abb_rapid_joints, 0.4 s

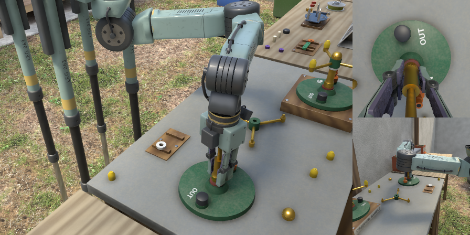R joints -34 97 85 103 -98 -93 29, 703 -149 62, 0 0 -100, -99 14 0, 25. Torso joints 618. Base. Camera 993 -635 612, -53 62 -58, 76 65 0
MoveAbsJ [-34.4,96.8,85.0,102.5,-97.7,-93.4,29.4], vmax, fine, tool0;
g_MoveTo 25.4;
Set_torso [617.5];
Set_base [0.0,0.0,0.0];

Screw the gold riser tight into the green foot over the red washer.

MoveAbsJ [-34.0,94.6,84.2,102.4,-95.7,-94.8,79.1], vmax, fine, tool0;
g_MoveTo 1.2;
Set_torso [620.5];
Set_base [-0.1,-0.1,0.0];
